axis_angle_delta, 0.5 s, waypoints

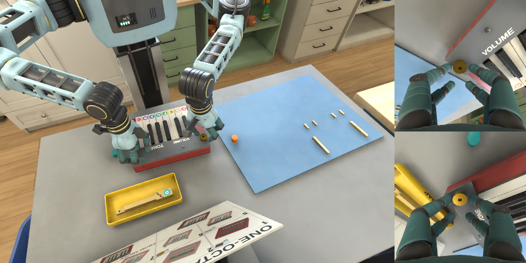R 512 -172 70, 6 10 -99, -80 60 1, 28, tips 19 -22 131, 19 22 131, -19 18 130, -19 -18 129. L 532 44 72, -9 14 -99, -85 -53 0, 29, tips 18 23 131, 19 -23 131, -19 -18 130, -19 18 130. Base. Camera 922 -153 630, -57 24 -79, 45 89 -5

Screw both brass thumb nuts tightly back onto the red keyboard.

right position: -2.2 0.0 0.0; rotation: 0.00 0.00 1.00 76.8; gripper: 2.9; thumb: 0.0 -0.1 0.0; index: 0.0 0.0 0.0; middle: 0.0 0.4 0.1; ring: 0.0 -0.5 0.1
left position: -0.8 -2.0 -0.1; rotation: 0.00 0.00 1.00 76.9; gripper: 2.9; thumb: 0.0 0.0 0.0; index: 0.0 0.0 0.0; middle: 0.0 -0.4 0.1; ring: 0.0 0.4 0.2
